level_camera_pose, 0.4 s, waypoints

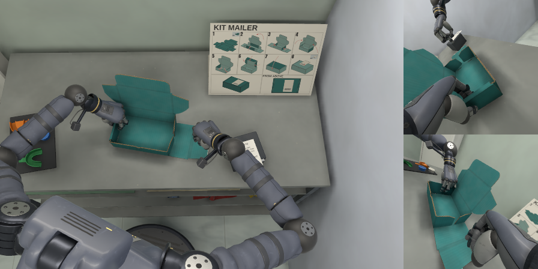R -5 1210 453, -23 97 10, -55 -21 81, 0, tips 21 44 80, 18 47 124, 6 44 74, -10 40 66, -22 39 60. L -305 1275 533, 2 100 1, -99 2 16, 3, tips 15 -34 124, 23 -51 124, 6 -52 124, -10 -43 55, -22 -41 51. Base. Camera 1314, 1 93 36, 100 -1 0
R499803363477597510445479581000t500500500i500500500m500500500r500500500l500500500 L424819383502600501401502516003t500500500i500500500m500500500r500500500l500500500 B500500500

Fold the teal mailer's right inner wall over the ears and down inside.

R499803364477597509446479581034t496470544i501545504m499524542 L423822383502600500401502516000t505462481i496516492m499516490
